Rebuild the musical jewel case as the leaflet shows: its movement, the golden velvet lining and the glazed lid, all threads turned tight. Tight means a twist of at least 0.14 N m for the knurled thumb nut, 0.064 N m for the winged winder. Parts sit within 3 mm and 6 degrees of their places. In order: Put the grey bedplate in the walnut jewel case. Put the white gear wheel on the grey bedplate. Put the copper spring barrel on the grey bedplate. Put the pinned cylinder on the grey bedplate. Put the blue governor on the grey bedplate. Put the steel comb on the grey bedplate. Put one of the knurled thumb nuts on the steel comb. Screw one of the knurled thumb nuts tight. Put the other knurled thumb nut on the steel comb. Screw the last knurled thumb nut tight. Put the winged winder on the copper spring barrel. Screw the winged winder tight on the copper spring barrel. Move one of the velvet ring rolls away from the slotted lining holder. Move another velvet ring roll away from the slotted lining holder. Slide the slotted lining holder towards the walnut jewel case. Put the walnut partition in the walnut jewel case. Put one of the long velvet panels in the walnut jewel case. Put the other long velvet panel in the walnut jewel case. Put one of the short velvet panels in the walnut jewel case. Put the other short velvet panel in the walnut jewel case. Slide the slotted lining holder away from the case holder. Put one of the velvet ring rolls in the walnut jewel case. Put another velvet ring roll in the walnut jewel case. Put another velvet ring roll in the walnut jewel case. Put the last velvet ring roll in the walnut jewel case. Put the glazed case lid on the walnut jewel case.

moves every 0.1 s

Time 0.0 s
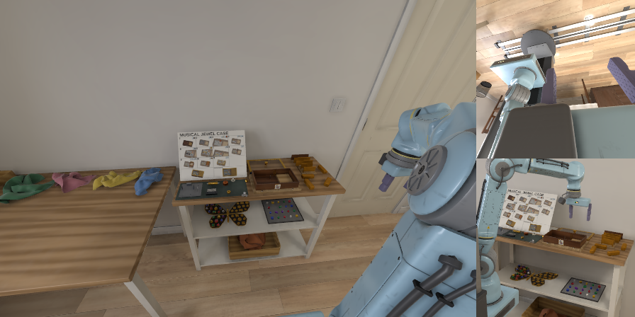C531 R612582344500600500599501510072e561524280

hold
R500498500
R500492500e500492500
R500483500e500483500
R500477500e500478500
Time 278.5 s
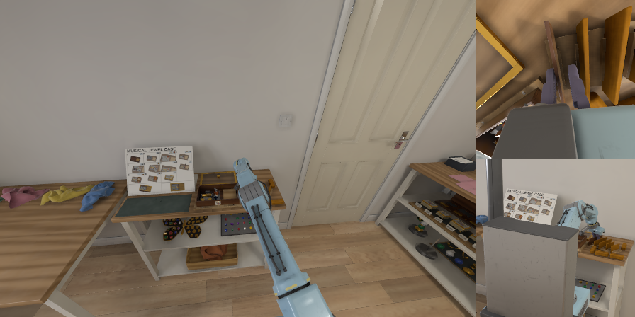C531 R514673459514592536594500465018e516606361

hold
hold
hold
hold
hold
hold
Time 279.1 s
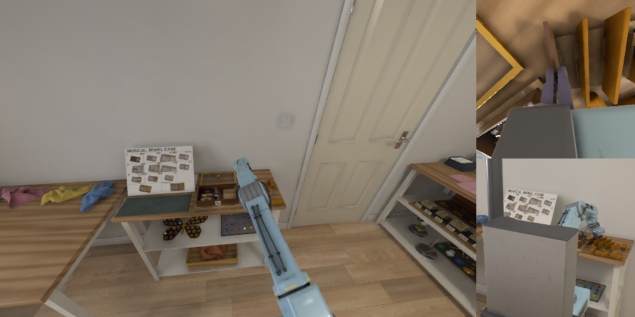C531 R514673459514592536594500465004e516606361

R500489500
R500476500
R497466497500499500500
R491466494500497500500
R480473488500493501500
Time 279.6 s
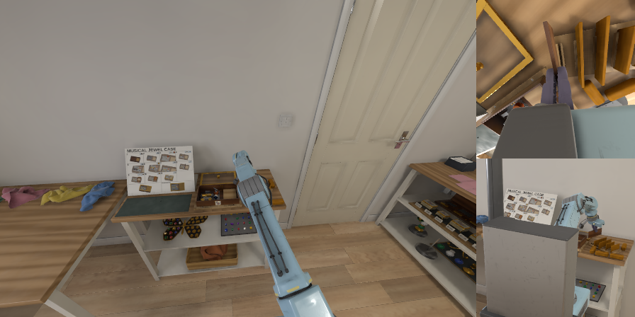C531 R512661458513592537594500467004e515598359

R469483482499490501500
R461493477499487500500e477473482
R458499475500486500500
R458501475500486500500
R457502475500485500500
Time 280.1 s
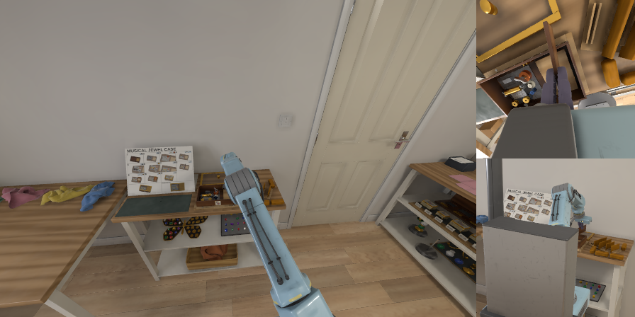C531 R490657445503592538600500493004e505583350

R460503476501486500500
R463504478501487500500
R473506484500491500500
R485508492500495500500
R494505497
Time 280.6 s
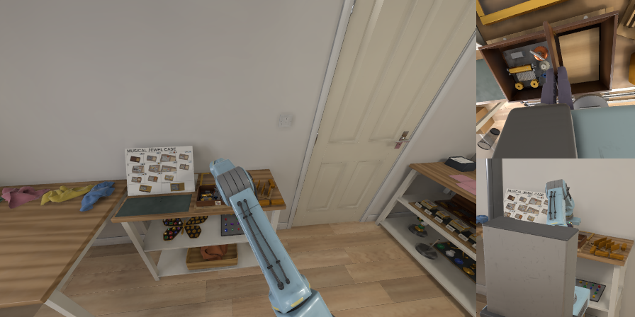C531 R476660436496592539599500510004e499579344

hold
R500500500
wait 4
R500500499499499500500
R500501498498499499500
R501502498497500499500
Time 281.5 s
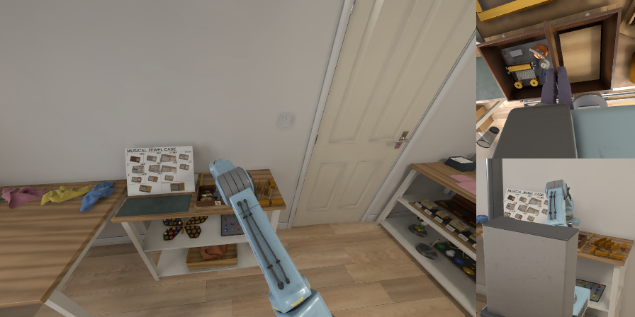C531 R476660435496593537599500511004e499579344

R500504499497500499500
R500503501497500500500
R500502503
R500502502501500500500
R499502501502500500500
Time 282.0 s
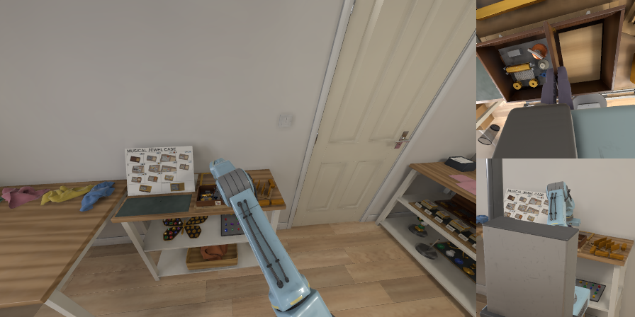C531 R476661436497594535599500511004e499581346

R499502500503500500500
R500502500503500500500
R501503499
R501503499501500501500
R500504499501500501500
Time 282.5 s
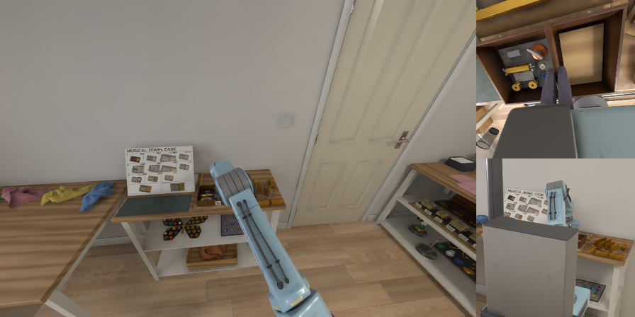C531 R476663435496592539599500510004e499580345

R500505500
R500506500
R500505500
R500505500
R500506500
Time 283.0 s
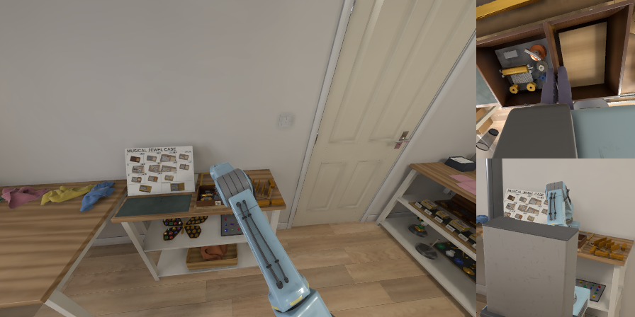C531 R476666435496592539599500511004e499581345

R500506500
R500505500
R500505500
R500505500
R500505500
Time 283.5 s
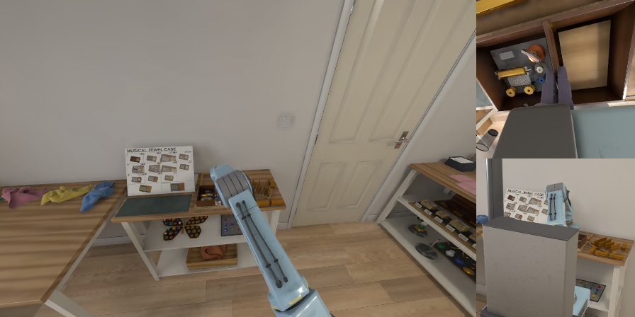C531 R476668435496592539599500510004e498583346

R500505500
R500505500
R500506500
R500506500
R500506500
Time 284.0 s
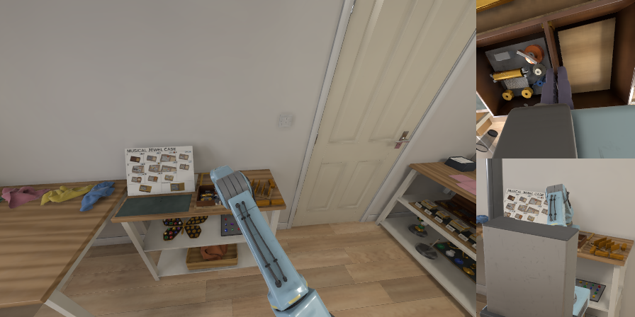C531 R476672435496592539599500510004e498584347

R500505500
R500505500
R500503500
hold
hold
R499502500500500500510
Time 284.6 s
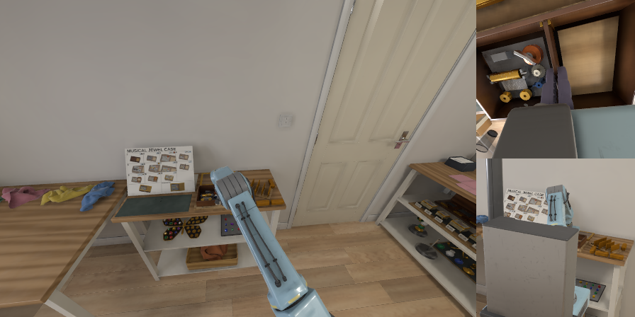C531 R476673435496592539599500510004e498586347

R499502500500500500506
hold
R499499500
hold
hold
hold
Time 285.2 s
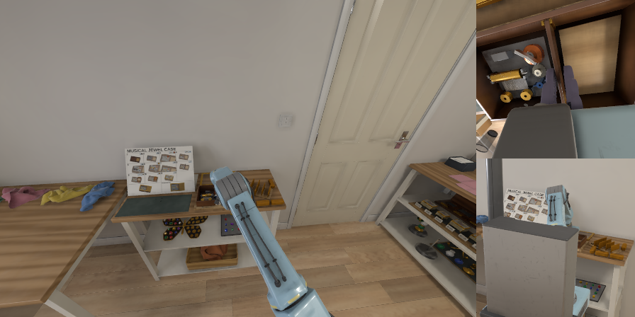C531 R475673435496592539599500510012e498586347

hold
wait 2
R500488500500500500508
R501475501
R507469502500502500500
R514472506499504500500
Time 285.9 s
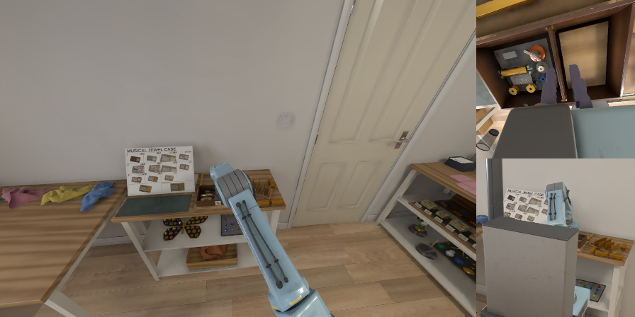C531 R476665436496592539600500509020e499581345

R526482511497507500500
R538493516496510501500
R544503519496512501500
R546508520496513501500
R546510520496513500500
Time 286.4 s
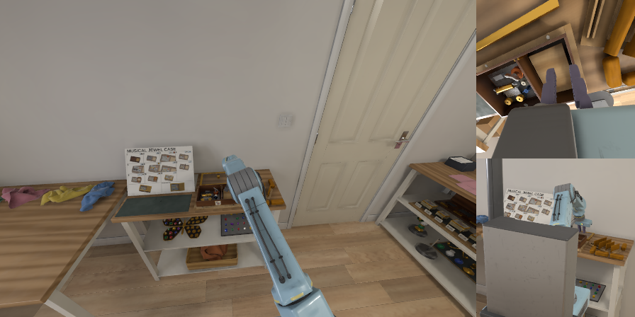C531 R496662444502594533600501490020e508584352

R547510520497514500500
R544509519497513500500
R542508518498512500500
R534507514498510500500
R523505509499507500500
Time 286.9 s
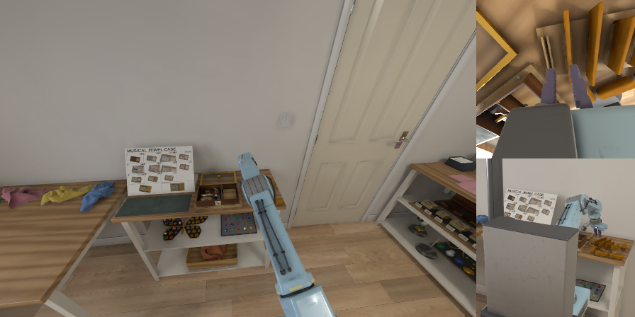C531 R518666454509596527595500468020e520598361

R511502505
hold
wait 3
R500500500
hold
hold
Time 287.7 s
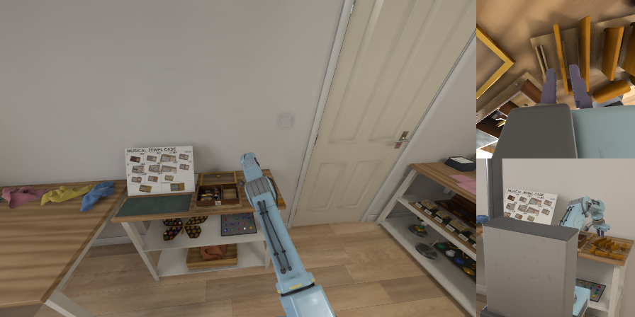C531 R521667455510596526594500465020e522601362

R500506500
R501512500499501500500
R501514500
R501510501
R503504499
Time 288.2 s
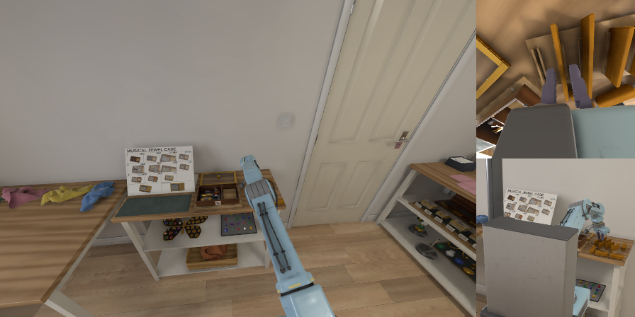C531 R522672455510596526594500465020e522604363

R505502498
R504500498
hold
hold
R500500500500500500480
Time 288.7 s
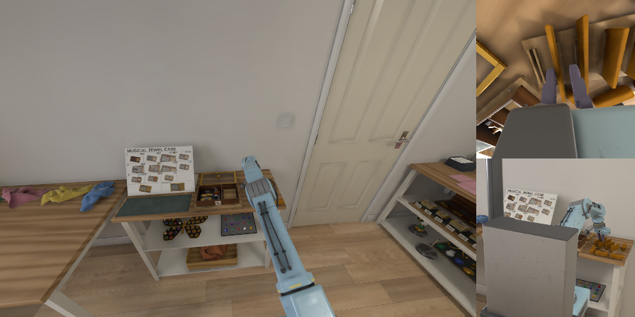C531 R523672455510596525594500465020e522603362

hold
hold
hold
hold
hold
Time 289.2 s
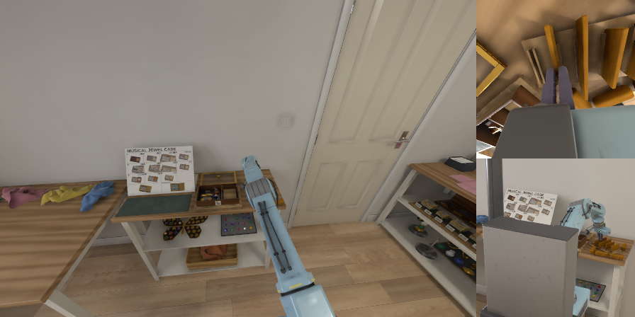C531 R523672455510596525594500465005e522603362

hold
hold
R500488500
R498475500
R493467497500498500500
R485470493500495500500
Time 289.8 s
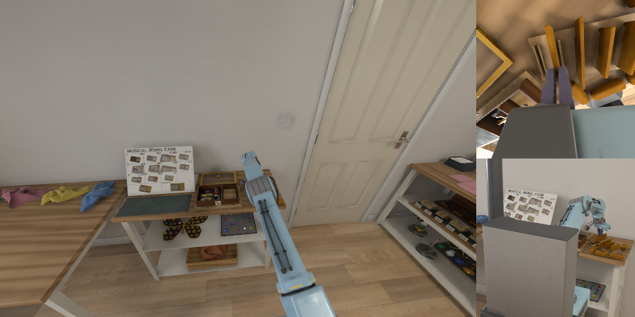C531 R522663454509596526594500466005e522598361

R472477488499491500500
R460486483499488500500
R454494481500487500500
R453497480500486500500
R454499480500486500500
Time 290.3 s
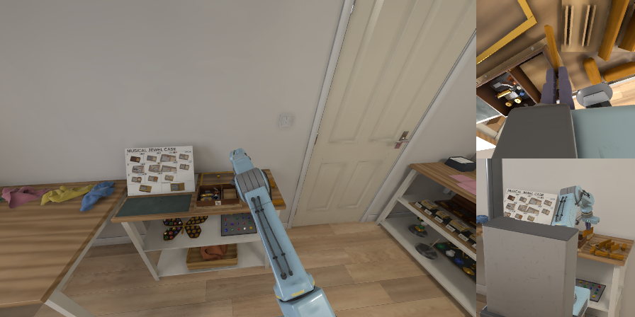C531 R502656446504596527599500486005e512586354

R454500480500486500500
R456499481500487500500
R461502483500488500500
R472505488501491500500
R484507493501495500500
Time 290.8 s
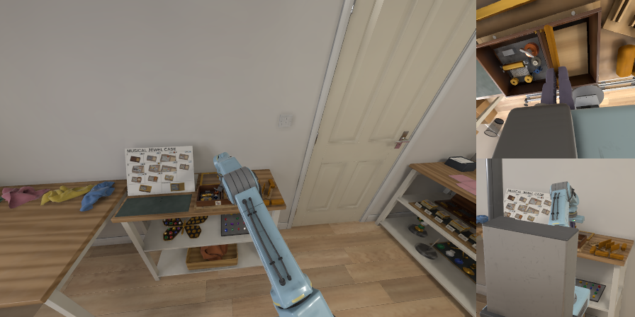C531 R480657436498596528600500509005e503581348

R493506497
hold
hold
hold
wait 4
R500502500
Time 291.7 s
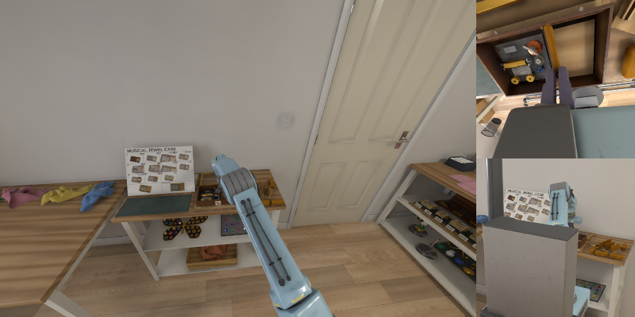C531 R478658435497596528599500510005e502581347

R500503500500499499500
R500505499
R500505499
R500505500
R500505500
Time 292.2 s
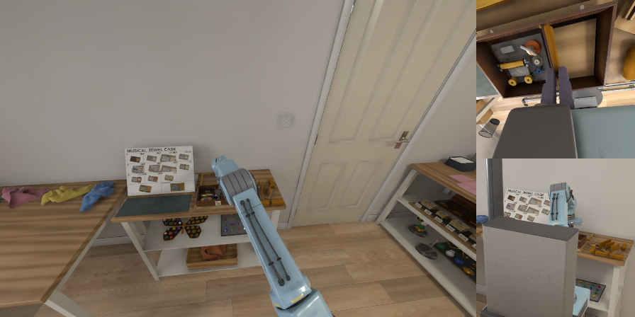C531 R478661435498596528599499511005e502582348

R500505500
R500505500
R500506500
R500506500
R500505500
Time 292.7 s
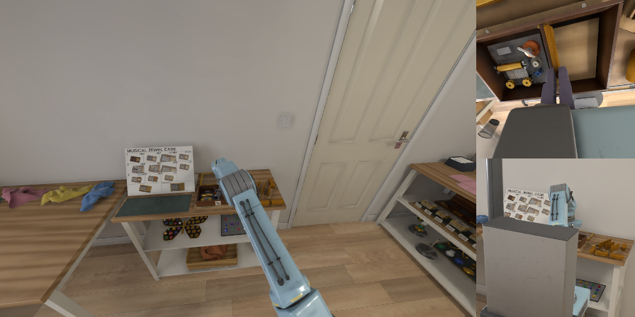C531 R478664435498596528599499511005e501584348

R500505500
R500505500
R500506500
R500505500
R499504500
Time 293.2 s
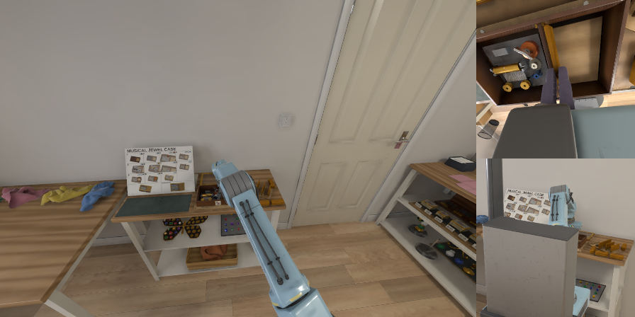C531 R478667435498596528599499511005e501585349

R498503500
R497503499
R496502499
R496501500
R498501500
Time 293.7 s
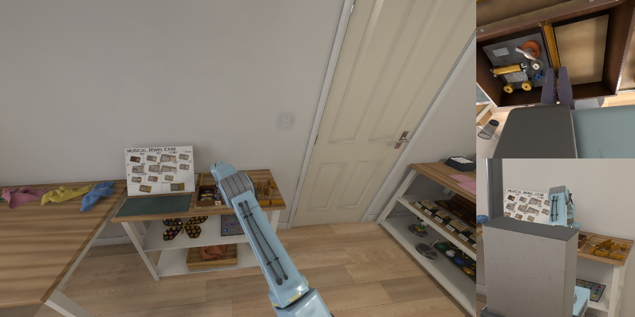C531 R477668435498596528599499511005e500586349

R499503500
R500504500
R500504500
hold
hold
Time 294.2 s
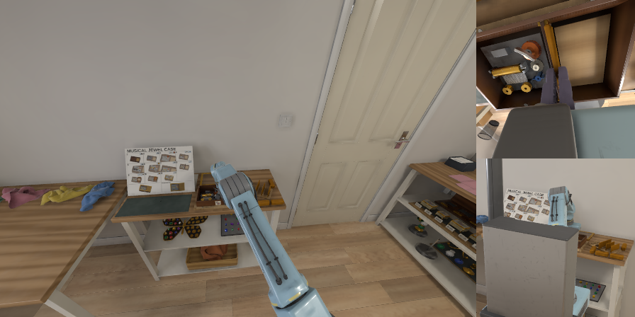C531 R477669435498596528599499511005e500587349

R500501500500500500510
R500501500500500500506
hold
hold
hold
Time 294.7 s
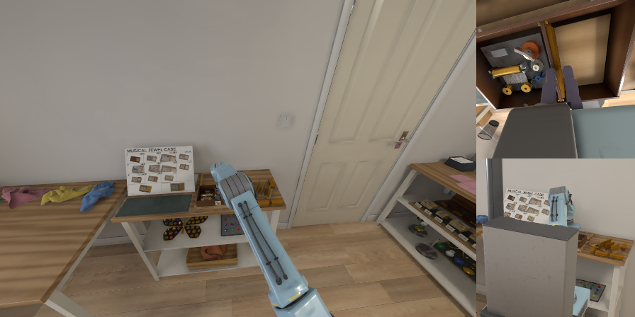C531 R477669435498596528599499511012e500587349

R499501500
R498501500
hold
hold
hold
R503494501499501500508
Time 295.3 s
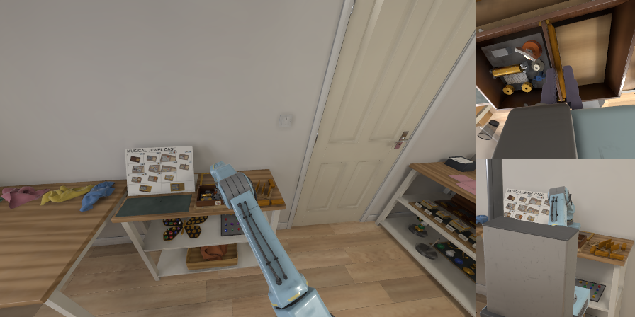C531 R476669435498596528599499511012e500587349

R510488503499503500500
R523488507499506501500
R534494510498508501500
R543498514498510501500
R546500514498511501500
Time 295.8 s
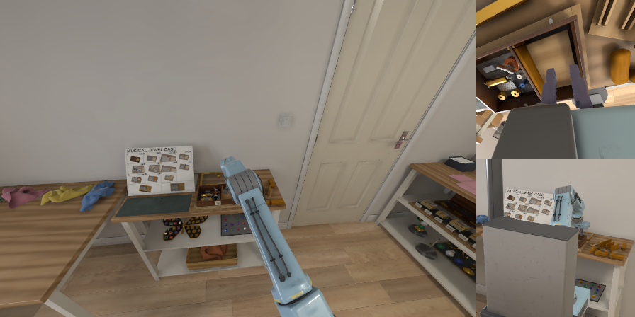C531 R490665439500597525600500499020e507586352

R547501514498512501500
R548502515498512500500
R548502515498512500500
R546501514499512500500
R544502513499511500500
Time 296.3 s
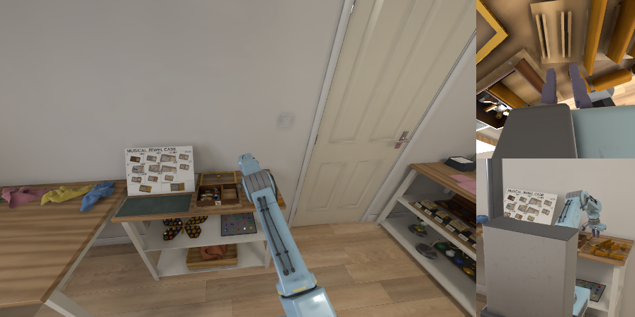C531 R516666447505598521597500477020e519591358

R541502512499510500500
R531503510499508500500
R519503506499505500500
R509503503
hold
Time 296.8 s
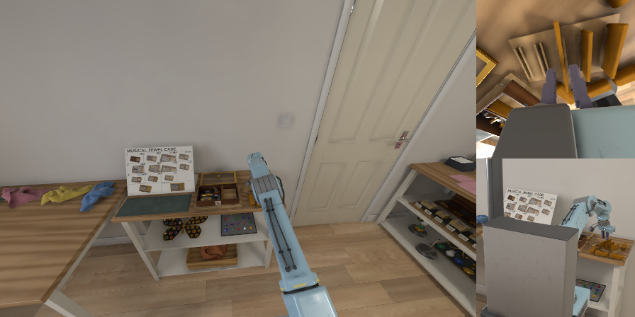C531 R530667452507598519594500465020e527598362

hold
hold
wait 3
R501506500501500500500
R502511500501501500500
R501512501
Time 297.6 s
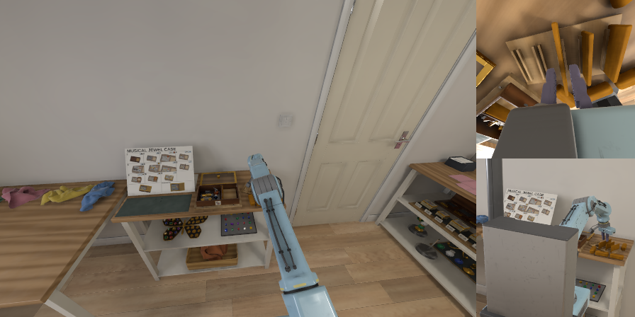C531 R530670452507598519593500465020e527598362

R501509500
R504505499
R506501498
hold
R501500499
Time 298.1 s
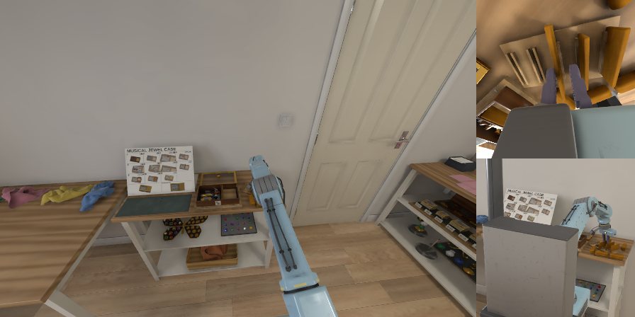C531 R532672451507598520593500464020e528599363

hold
R500500500500500500480
hold
hold
hold
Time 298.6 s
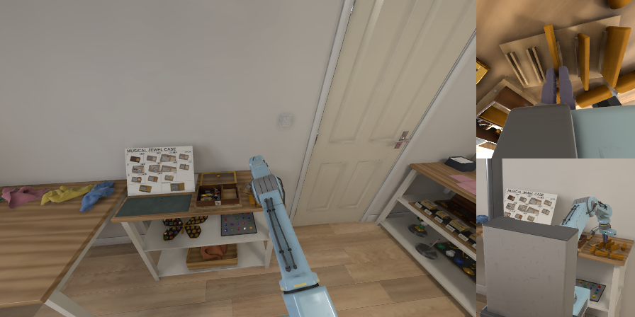C531 R532672451507598520593500464005e528599363

hold
hold
hold
hold
R499489500500499500500
R496477498500498500500
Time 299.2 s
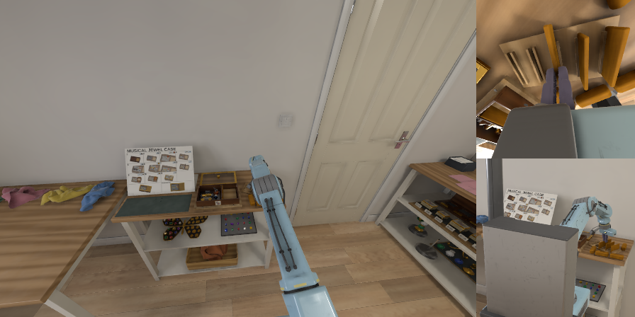C531 R532671451507598519594500465005e528598362

R485471494499494500500
R473473490498490500500
R464480486497486500500e481482490
R460486484496484500500
R457489483496484500500
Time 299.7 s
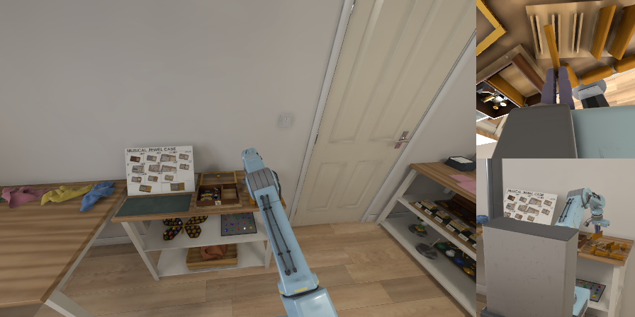C531 R518658445504599517599499484005e521588358

R458490484497484501500
R461494484498484501500
R466498487498486501500
R477504491498491501500
R488509495499496500500
